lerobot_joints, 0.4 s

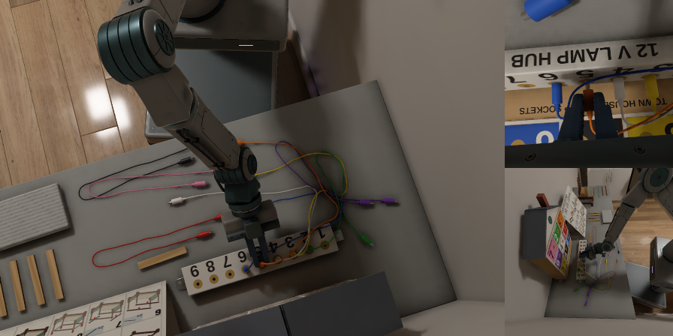R joints 8 49 29 117 11 -39 150, 658 175 56, 78 26 -57, -32 95 -1, 11. Torso joints 489. Camera 726 166 1309, -21 -1 -98, -3 100 -1
{"j1.pos": 7.9, "j2.pos": 49.1, "j3.pos": 28.6, "j4.pos": 117.1, "j5.pos": 11.0, "j6.pos": -38.6, "j7.pos": 149.8, "grip.pos": 10, "t1.pos": 488.9}

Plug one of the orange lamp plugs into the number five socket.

{"j1.pos": 7.7, "j2.pos": 52.8, "j3.pos": 28.3, "j4.pos": 115.8, "j5.pos": 9.8, "j6.pos": -40.6, "j7.pos": 149.5, "grip.pos": 0, "t1.pos": 488.6}
